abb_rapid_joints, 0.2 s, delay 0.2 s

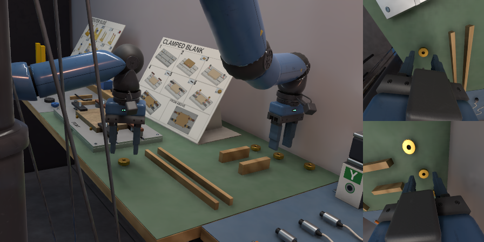R joints 3 36 51 0 -87 -68, 637 -241 47, 0 1 -100, 91 -41 0, 46. L joints -34 -12 116 0 -103 70, 308 59 47, 0 0 -100, 59 -81 0, 46. Torso joints 782. Base. Camera -398 -516 429, 82 48 -31, 53 -85 8
T_ROB_R: MoveAbsJ [2.7,35.9,51.2,0.3,-87.1,-68.4], vmax, fine, tool0;
T_ROB_R: g_MoveTo 45.6;
T_ROB_L: MoveAbsJ [-34.2,-12.2,115.6,0.3,-103.4,70.3], vmax, fine, tool0;
T_ROB_L: g_MoveTo 45.6;
Set_torso [781.5];
Set_base [0.0,0.0,0.0];

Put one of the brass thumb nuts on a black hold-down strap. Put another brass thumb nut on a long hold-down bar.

T_ROB_R: MoveAbsJ [2.8,37.7,42.3,0.3,-80.1,-68.5], vmax, fine, tool0;
T_ROB_L: MoveAbsJ [-34.3,-12.5,110.5,0.3,-98.0,70.3], vmax, fine, tool0;
Set_base [0.1,0.0,0.0];
